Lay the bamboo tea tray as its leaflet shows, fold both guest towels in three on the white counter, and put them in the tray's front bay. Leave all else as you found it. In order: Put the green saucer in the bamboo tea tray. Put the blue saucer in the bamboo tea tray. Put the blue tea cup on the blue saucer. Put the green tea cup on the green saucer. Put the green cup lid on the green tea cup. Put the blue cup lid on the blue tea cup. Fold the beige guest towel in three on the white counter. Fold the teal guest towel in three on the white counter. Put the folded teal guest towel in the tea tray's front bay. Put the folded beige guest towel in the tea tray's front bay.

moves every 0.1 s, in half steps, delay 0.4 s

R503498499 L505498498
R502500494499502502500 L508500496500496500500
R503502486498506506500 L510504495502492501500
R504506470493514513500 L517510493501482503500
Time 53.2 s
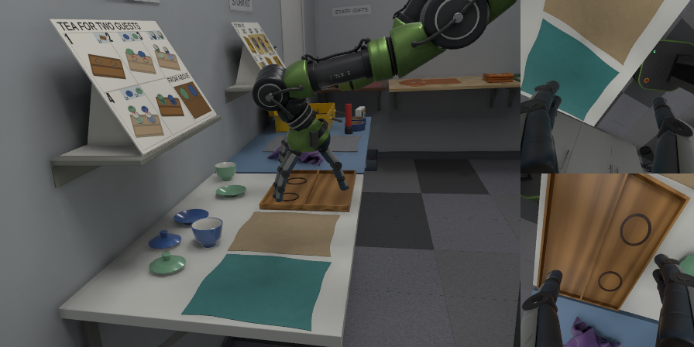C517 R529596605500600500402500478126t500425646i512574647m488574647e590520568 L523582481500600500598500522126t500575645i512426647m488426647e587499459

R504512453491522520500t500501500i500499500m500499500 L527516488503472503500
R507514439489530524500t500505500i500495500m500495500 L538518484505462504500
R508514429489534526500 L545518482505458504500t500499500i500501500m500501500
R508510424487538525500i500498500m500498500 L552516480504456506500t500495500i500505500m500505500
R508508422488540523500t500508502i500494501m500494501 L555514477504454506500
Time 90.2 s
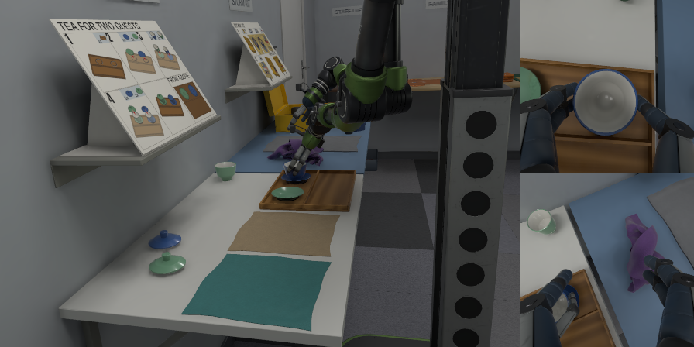C517 R531582670454583532556499583102t500440646i512559647m488559647e593552586 L524612631449585513525500597074t500545645i512453647m488454647e559543524

hold
hold
R487504493500498500500 L506484496
R470510489500496500500 L507464492503502499500t500495500i500503500m500504500
R439520481500492500500 L496438475504506495500t500488500i500511500m500511500
R415528472500486500500 L481424453507508492500t500488500m500512500
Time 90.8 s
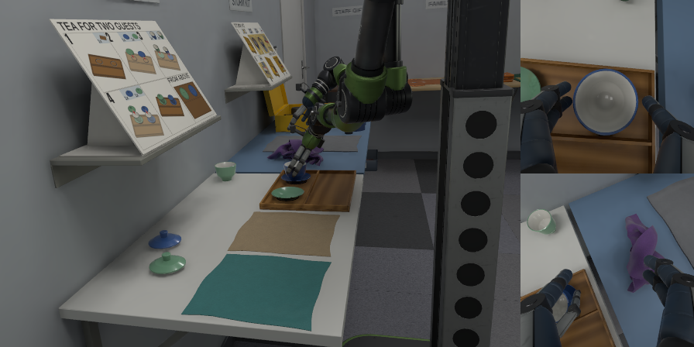C517 R531582670454583532556499583102t500440646i512559647m488559647e593552586 L524612631449585513525500597101t500560645i512441647m488442647e559543524

R394536464498482499500 L462432423506508489500t500488500i500511500m500512500
R386540464498482499500 L448450401503504491500t500488500i500511500m500512500
R382542462498482499500 L441470386501502492500t500488500i500511500m500512500
R380542462500480500500 L439482379498500495500t500494500i500511500m500510500
R380540462500480500500 L440488377495498496500t500495500i500505500m500505500
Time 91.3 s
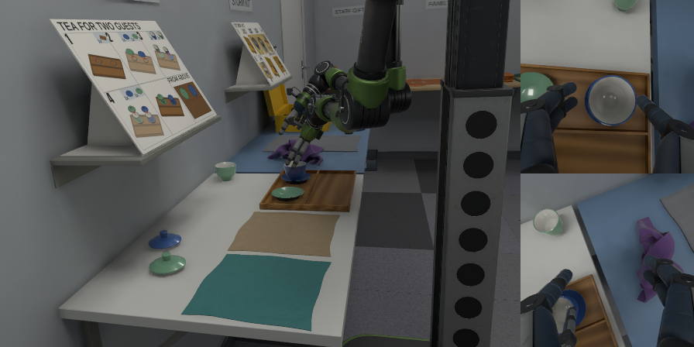C517 R520586667453583529551500586102t500440646i512559647m488559647e593552588 L522603627452586517527497596081t500549645i512451647m488451647e559546517

R380540462500480500500 L442490376493496495500t500497500i500505500m500504500
R382540462498480499500 L442492376493496495500t500496500i500502500
R384540463498480499500 L442494376494496494500t500498500i500503500
R396536465498482499500 L440494377494496494500t500496499i500503499m500504499
R411530470500486500500 L440492377t500499500i500501500m500500499
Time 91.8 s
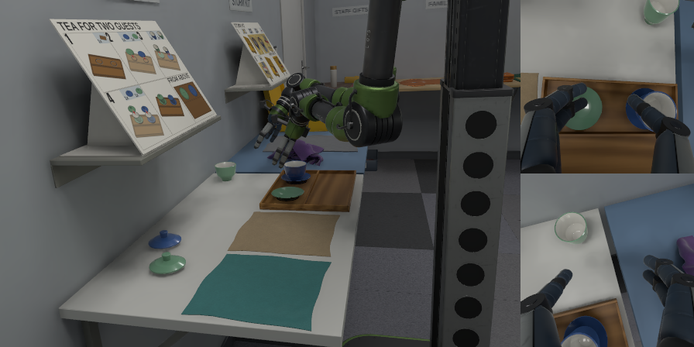C517 R492596659450584521538500593102t500440646i512559647m488559647e585551599 L509597600457589517528496596056t500537645i512463647m488465647e561551494

R436522477500490500500 L440492377495498496500t500501500m500499500
R457512485500492500500 L441492379495498496500t500501500
R478506490 L447492392495498496500
L454492407495498496500
L467494431
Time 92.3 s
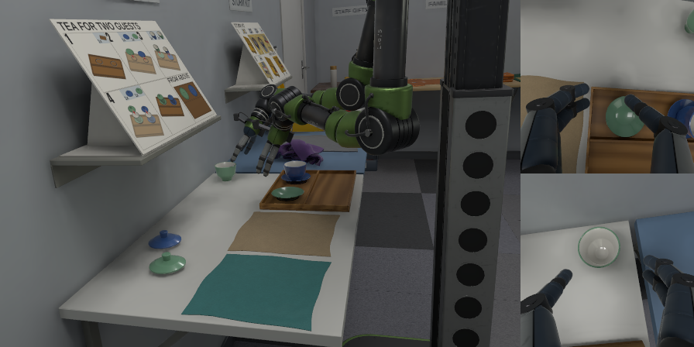C517 R472604653449585515527500596102t500440646i512559647m488559647e574549606 L497596577461591513526498597049t500534645i512466647m488468646e565552484

L478496454496498499500
L488498474
hold
L499498496
hold
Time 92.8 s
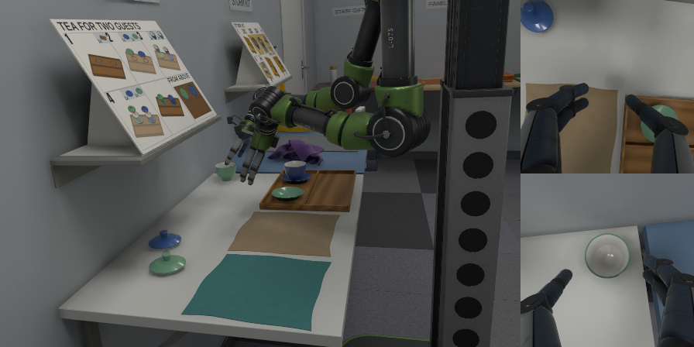C517 R468605651449585513525500597102t500440646i512559647m488559647e569548609 L487595557463592510525499597051t500534645i512466647m488466647e570552480

hold
R493504502
R486514504
R476524507
R473532505
R472536507
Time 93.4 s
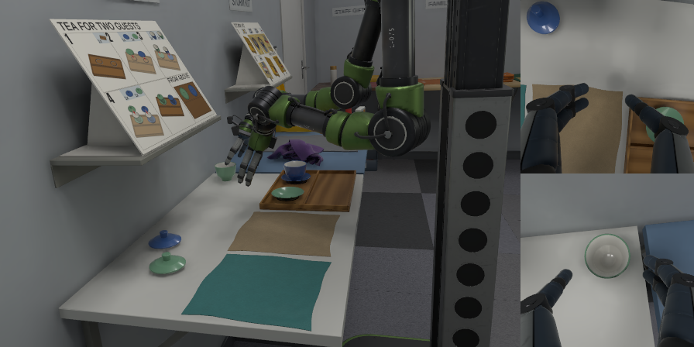C517 R468605651449585513525500597102t500440646i512559647m488559647e569547609 L486594555463593509525500597051t500534645i512466647m488466647e570552480

R475536506
R482530504
R489522502502500501500
hold
R498504499
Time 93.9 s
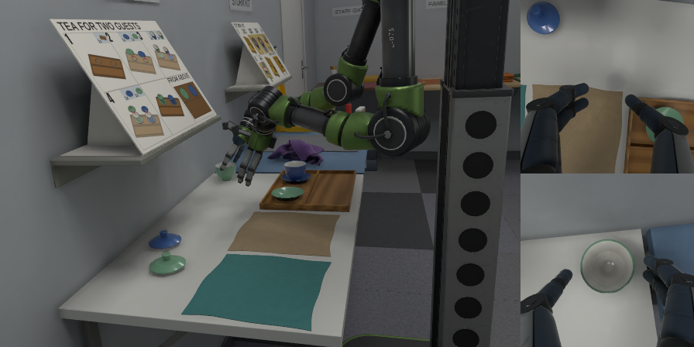C517 R462612653449585513525500597102t500440646i512559647m488559647e563545613 L486595555463593509525500597051t500534645i512466647m488466647e570552480

hold
Rt500504500i500496500m500497500
Rt500512500i500488500m500489500
Rm500489500
Rt500511500i500488500m500489500
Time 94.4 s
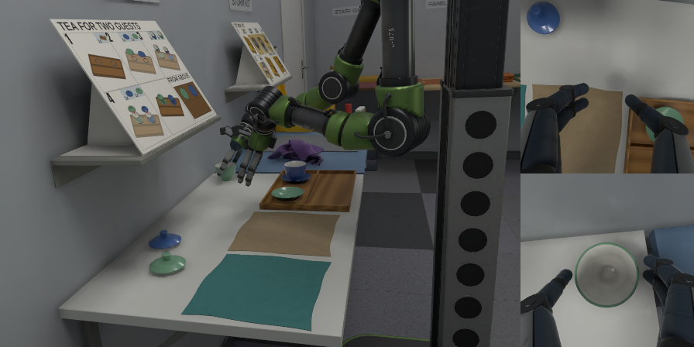C517 R460615654448585513525500597102t500440646i512559647m488559647e561544614 L486594555463593509525500597051t500534645i512466647m488466647e570552480

Rt500511500i500488500m500489500
Rt500510500i500490500m500489500
Rt500502500i500499500m500499500
Rt500505500i500496500m500499500
Rt500510499i500492500m500496500
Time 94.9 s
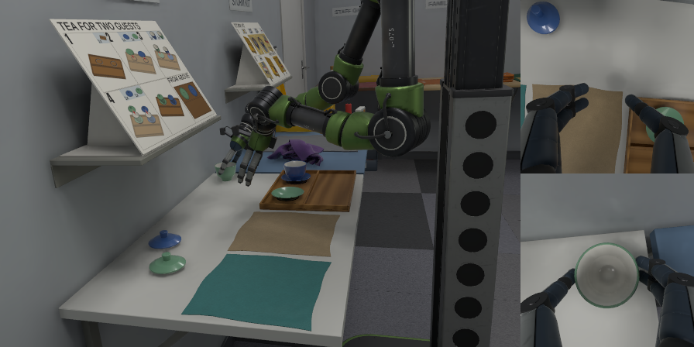C517 R460615654448585513525500597077t500453646i512546647m488548647e561544614 L486595555463593509525500597051t500534645i512466647m488466647e570552480

Rm500494500
Rt500512498i500489499m500491499
Rt500511499i500487499
Rm500491499
hold
Ri500488499
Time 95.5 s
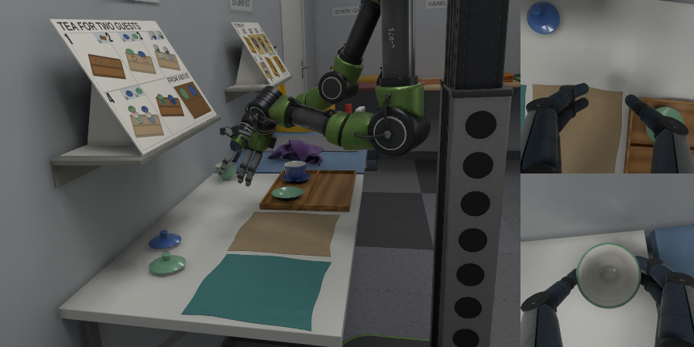C517 R460615654448585513525500597070t500457645i512544647m488543647e561544614 L486595555463593509525500597051t500534645i512466647m488466647e570552480

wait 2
R507492492
R512484483 Lt500496501i500505500m500504500
R526470469501502498500 Lm500510500
R538458454 Lt500495500i500506500m500505500
R553450434501502498500 Lt500495500i500506500m500505500
R565446417503502499500 Lt500494500i500506500m500504500
R574448405503502499500 Lt500497499i500503499m500503499
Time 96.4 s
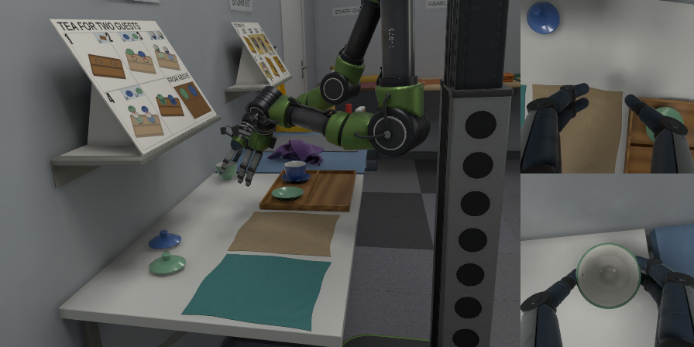C517 R461614652449585513525500597069t500457645i512544647m488543647e562544613 L486595555463593509525500597048t500533645i512468647m488467647e570552480

R578454398503502497500 Lt500497500i500503500m500503500
R582464395501504496500 Lt500496499i500504499m500503499
R582472393501504496500 Lt500501500i500501500m500499500
R582480393 Lt500500501m500500501
R584488394503502499500 Lt500501500
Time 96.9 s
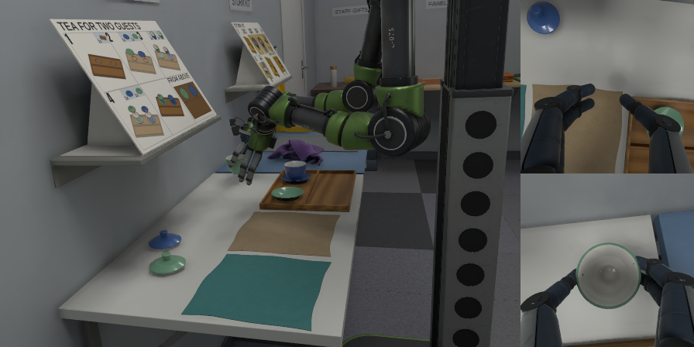C517 R473604637450585516526498596069t500457645i512544647m488543647e577550601 L486594555463593509524500597034t500526645i512475647m488475646e570552480

R588496395
R590504396 Lm500501500
R590512400497498501500
R588520406497496503500
R582526419496496505500
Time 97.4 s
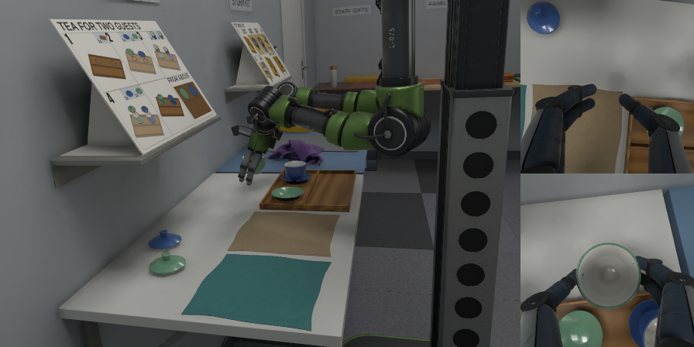C517 R492599613452586519529495596069t500457645i512544647m488543647e604551586 L486595555463593509525500597032t500525645i512476646m488476647e570552480

R570530434495494507500
R553526453
R537520468497496503500
R521512484
R509504493497498501500
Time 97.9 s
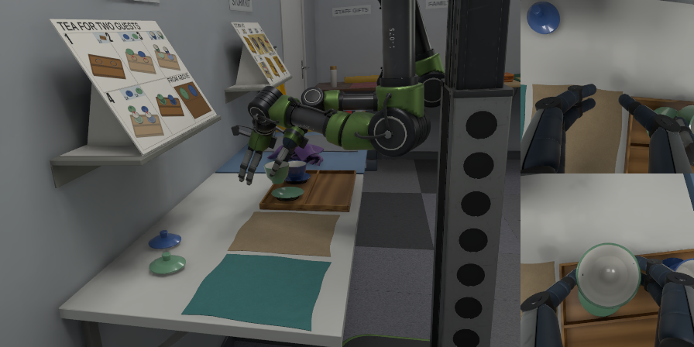C517 R510604594450585516527497596069t500457645i512544647m488543647e626545584 L486594555463593509525500597032t500525645i512476646m488476647e570552480

hold
R503500499
hold
hold
hold
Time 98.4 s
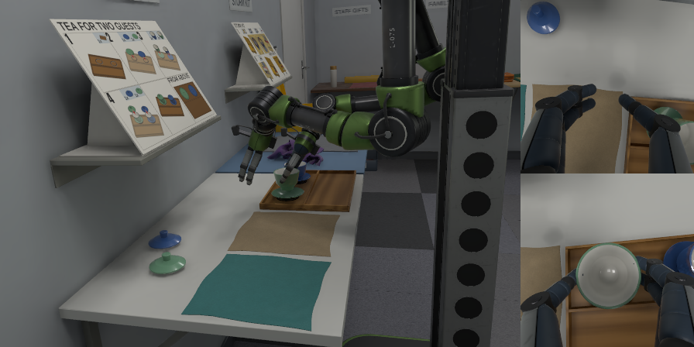C517 R514606590449585514525499597069t500457645i512544647m488543647e631543584 L486594555463593509525500597032t500525645i512476646m488476647e570552480

R503506499
R501514498
R501522498
R500526500
R502522501
R502516501
R501508498
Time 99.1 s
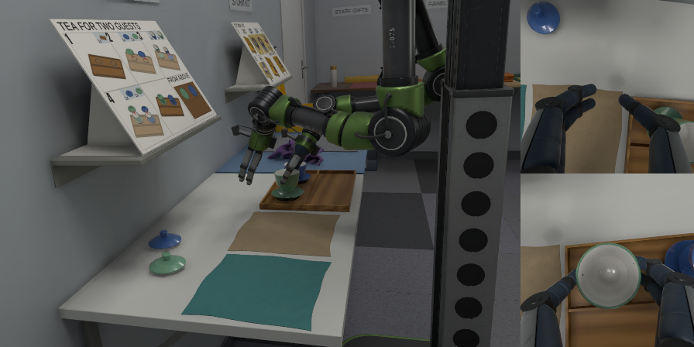C517 R514608590449585514525500597069t500457645i512544647m488543647e630543584 L486594555463593509525500597032t500525645i512476646m488476647e570552480

R501504498t500508499i500491499m500494499
Rt500503500i500497500m500498500
Rt500499500i500501500m500501500
Rt500498500i500502500m500502500
Rt500497500i500503500m500503500
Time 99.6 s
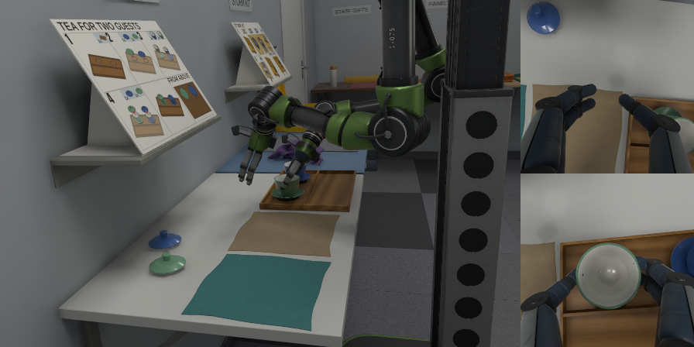C517 R514612590449585514525500597069t500457645i512544647m488543647e629544584 L486594555463593509525500597032t500525645i512476646m488476647e570552480

Rt500496500i500504500m500504500
Rt500487500i500512500m500512500
Rt500486500i500512500m500513500
hold
hold
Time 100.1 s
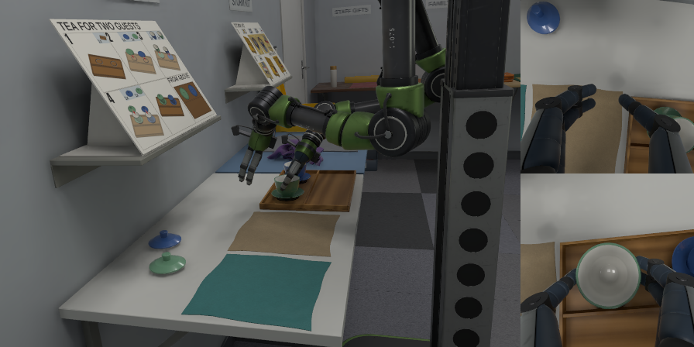C517 R514612590449585514525500597075t500454645i512546647m488545647e629544584 L486594555463593509525500597032t500525645i512476646m488476647e570552480

hold
hold
hold
hold
R507488498 L492502487
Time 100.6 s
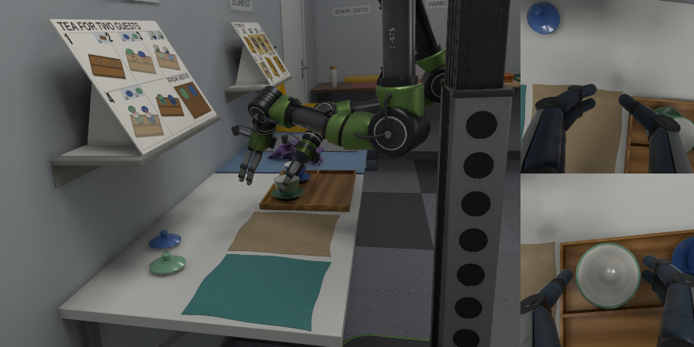C517 R514612590449585514525500597102t500440645i512558647m488558647e629544584 L486594555463593509525500597032t500525645i512476646m488476647e570552480

R516474497t500505500i500497500m500496500 L481506470
R534454493500504500500t500513500i500489500m500488500 L463512442497498503500
R556442490497510501500i500489500 L450516419494498504500
R580448495497520503500t500502500i500496500m500497500 L439520402494496506500
R601466504499528504500t500504500i500497500m500497500 L434522394494496506500
R609492515501534503500t500503500i500497500m500497500 L431522391493496508500
R606510523503534503500i500498500m500497500 L429522390493496508500
R594518523504532501500t500508500i500494500m500494500 L427524389493496508500
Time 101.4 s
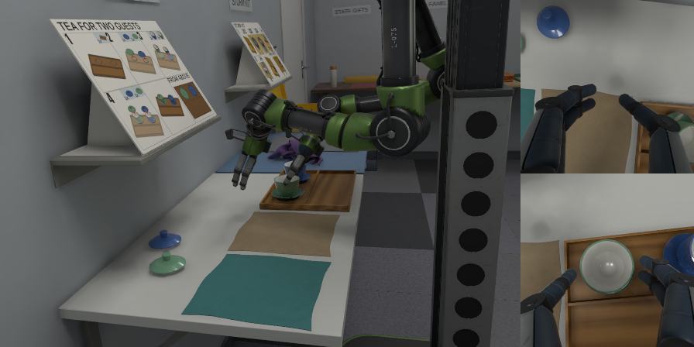C517 R520605589449585515528501596081t500451645i512549647m488549647e639539583 L479597545462592507524502597032t500525645i512476646m488476647e571552481

R577518521504528501500t500502500i500499500m500499500 L427524389492496506500
R556514516504520501500t500506500i500495500m500495500 L427524389492496506500
R538510511504514501500 L429524390491496507500
R521506507t500505500i500495500m500495500 L429524390493496508500
R511502504t500504500i500495500m500495500 L432522393494496506500
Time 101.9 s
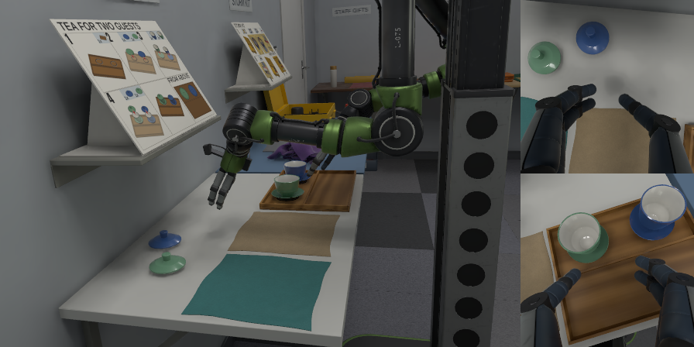C517 R540604592452584525547501588075t500454645i512547647m488546647e655527583 L466601525458590503521507597032t500525645i512476646m488476647e569552483

Ri500495500m500495500 L437520403494496506500
Rt500501500i500499500m500499500 L447516417494496504500
Rt500505500i500497500m500497500 L460512439494496504500
Rt500501500m500498500 L474508459
Rt500504500i500497500m500497500 L486504478
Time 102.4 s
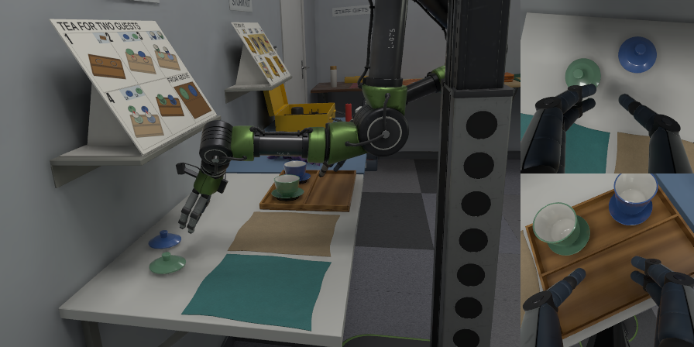C517 R548606595454583531556500583063t500461645i512541647m488540647e661522589 L451606502453588498519512598032t500525645i512476646m488476647e560552484

Rt500498500i500499500m500499500 L495500490
hold
hold
hold
hold
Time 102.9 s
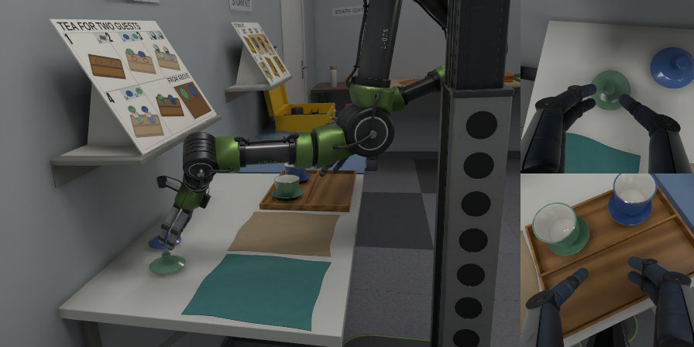C517 R548606595454583532556500583056t500464645i512537647m488537647e661521589 L442609489451587494516515597032t500525645i512476646m488476647e552551483

hold
hold
R502502501 L501500503
hold
hold
R500500500
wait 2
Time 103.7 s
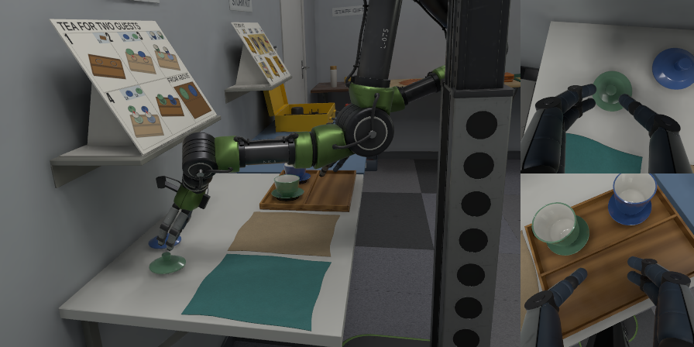C517 R548606595454583532556499583057t500463645i512537647m488536647e661522589 L442609489451587494516516597032t500525645i512476646m488476647e552551483

L493508502
L486520504
L479534505
L476540507
L481536506
L488528504
hold
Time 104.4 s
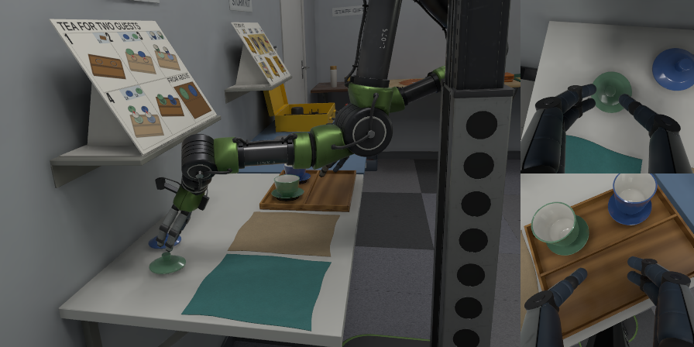C517 R548606595454583532556500583057t500463645i512537647m488536647e661522589 L441611489451587494516516597032t500525645i512476646m488476647e550551483

hold
L502502501
Lt500497500i500504500m500505499
Lt500496500i500505500m500506499
hold
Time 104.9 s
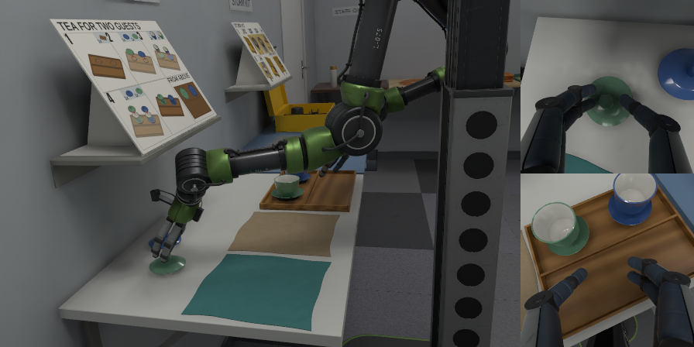C517 R548606595454583532556500583057t500463645i512537647m488536647e661522589 L437617490451587494516516597032t500525645i512476646m488476647e546550483

Lt500496500i500505500m500505500
Lt500496500i500505500m500504500
Li500505500m500504500
Lt500496500i500505500m500505500
Lt500496500i500505500m500501500
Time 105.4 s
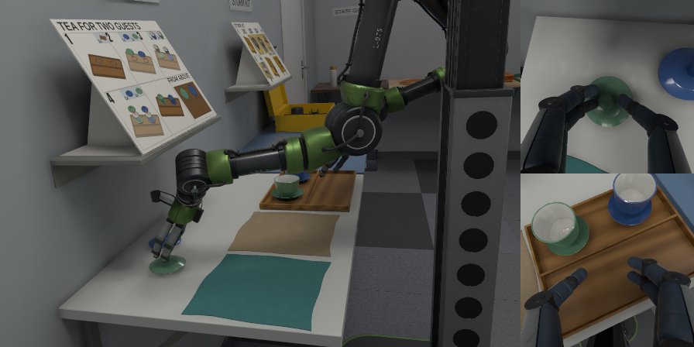C517 R548606595454583532556500583057t500463645i512537647m488536647e661522589 L437618490451587494516516597024t500522645i512480646m488481646e546550483

Lt500501500i500505500m500499500
Li500505500
Li500505500
Li500505500
Li500505500
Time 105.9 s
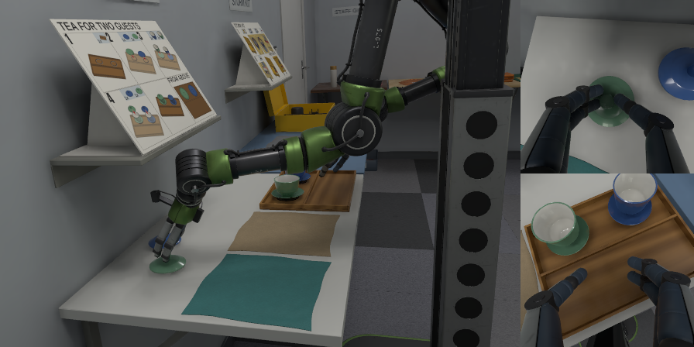C517 R548606595454583532556500583057t500463645i512537647m488536647e661522589 L437618490451587494516516597015t500518645i512487647m488484647e546550483

Lt500497499i500502499m500503499
Lt500492498i500504498m500507498
Lt500496500i500502500m500505500
Lt500501500i500501500m500501500
Lt500497499i500503499m500504498
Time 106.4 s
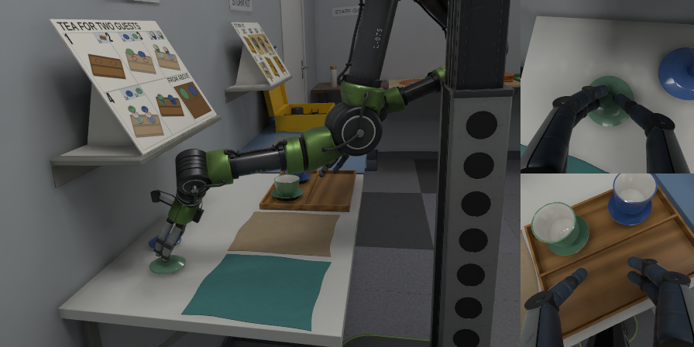C517 R548606595454583532556500583057t500463645i512537647m488536647e661522589 L438618490451587494516516597014t500519645i512494647m488483647e546550483

Lt500492497i500506497m500508497
Lt500490496m500508497
Lm500509497
Li500502500m500510497
hold
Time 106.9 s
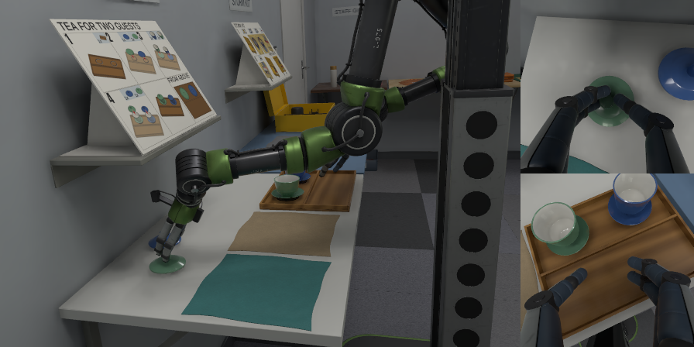C517 R548606595454583532556500583057t500463645i512537647m488536647e661522589 L437618490451587494516516597011t500518645i512496646m488484647e546550483

Li500499501
Lm500511496
hold
hold
L504494506
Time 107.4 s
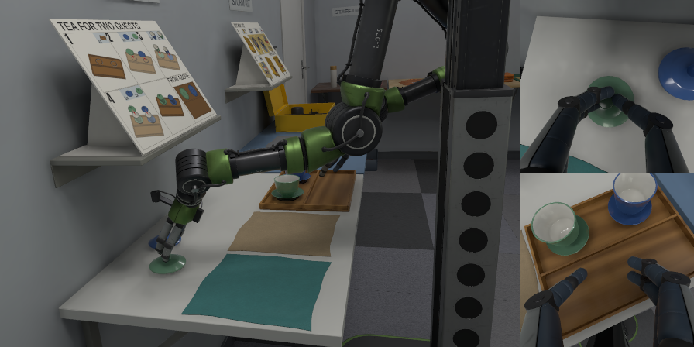C517 R548606595454583532556500583057t500463645i512537647m488536647e661522589 L438618490451587494516516597005t500515644i512501644m488484647e546550483

Rt500504500i500496500m500496500 L512488515
Rt500505500i500495500m500495500 L523476530
Rt500505500i500495500 L537464545
L551452565
Rt500507499i500495499m500495499 L565446580
Rt500501500i500499500m500499500 L572444589
L575448594
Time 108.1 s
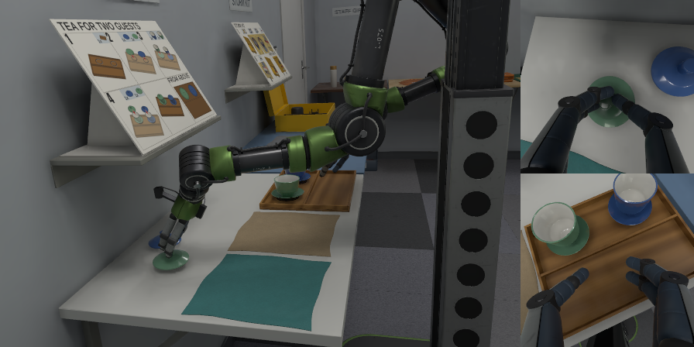C517 R548606595454583532556499583049t500466645i512533647m488532647e661522589 L440614494451587494516516597006t500515644i512501644m488484647e550551484

Ri500501500 L576452597502502501500
L577456599
Rt500499500 L579462600t500493498m500512496
L578466602
L580470605
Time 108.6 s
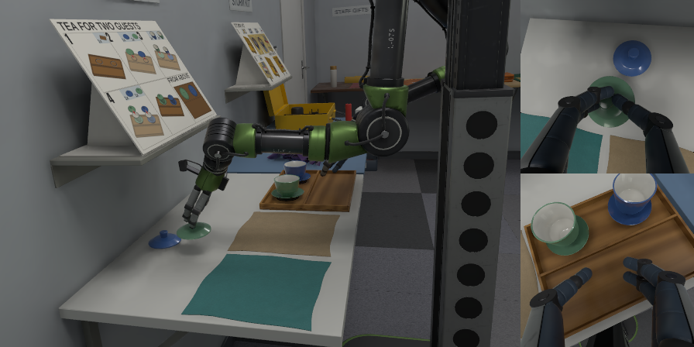C517 R548606595454583532556500583045t500469645i512531647m488530647e661522589 L455604513451587494516516597006t500515644i512501644m488484647e564552484

L580472605503502499500
L580474605
L580478605m500513495
L579482606503500499500
L579486606
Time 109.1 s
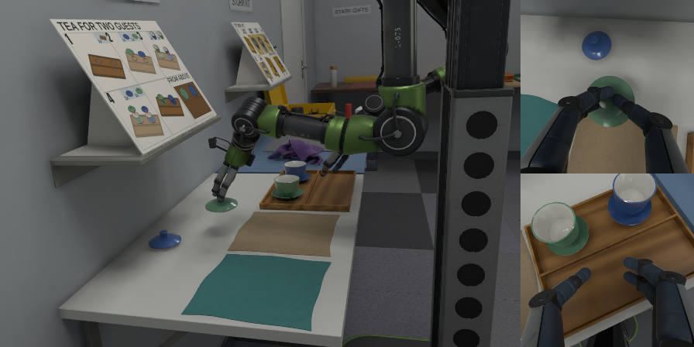C517 R548606595454583532556500583046t500468645i512531647m488530647e661522589 L470597532451587494516516597006t500515644i512501644m488484647e571552482

L579488606
L582494605
L582498605
L582502605
L582508605
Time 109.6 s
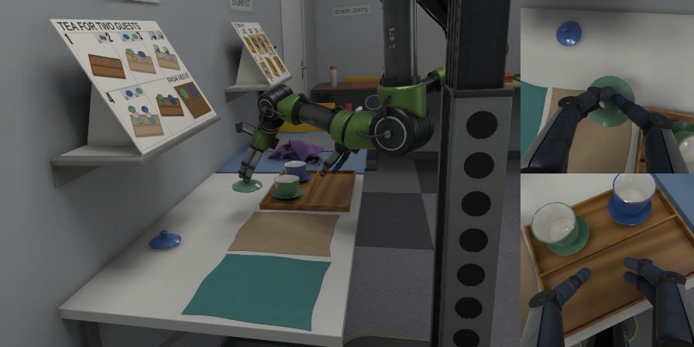C517 R548606595454583532556500583046t500468645i512531647m488530647e661522589 L486593554451587495517515597006t500515644i512500644m488484647e571551479

L578512602500500500500
L570518591
L560518576
L545516554500500500500
L530512536500500500500i500498501m500514494
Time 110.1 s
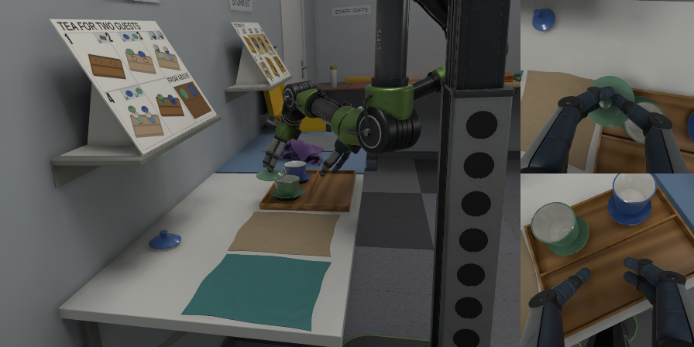C517 R548606595454583532556500583046t500468645i512531647m488530647e661522589 L503593577451587495517515597006t500515644i512500644m488484647e565552484

L517506519
hold
L502500501
hold
hold
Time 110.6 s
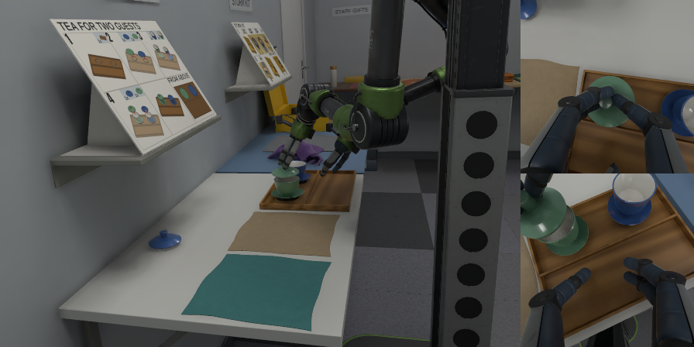C517 R548606595454583532556500583046t500468645i512531647m488530647e661522589 L513597590451587494516516597006t500515644i512500645m488484646e562551493

hold
hold
L499500496
hold
hold
L499498497
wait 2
